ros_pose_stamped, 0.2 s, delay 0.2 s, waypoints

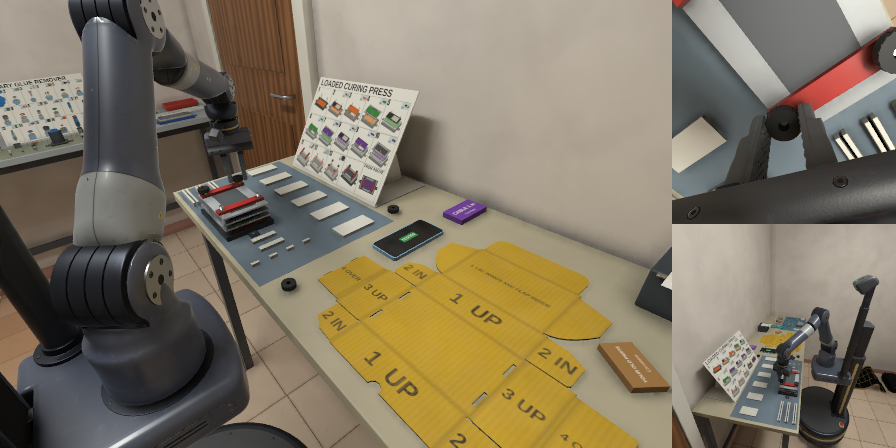R 383 404 87, 0 0 -100, -94 33 0, 27. Base. Camera 94 -477 445, 48 71 -51, 80 -59 -7
pose: {position: {x: 0.3826, y: 0.4038, z: 0.0867}, orientation: {x: -0.580, y: 0.815, z: -0.001, w: 0.000}}
gripper: {position: 0.0266}
base: {forward: 0.0000, left: 0.0000, turn_left: 0.000}

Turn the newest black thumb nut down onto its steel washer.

pose: {position: {x: 0.3821, y: 0.4047, z: 0.0867}, orientation: {x: -0.573, y: 0.820, z: -0.003, w: 0.001}}
gripper: {position: 0.0366}
base: {forward: 0.0000, left: 0.0003, turn_left: 0.000}
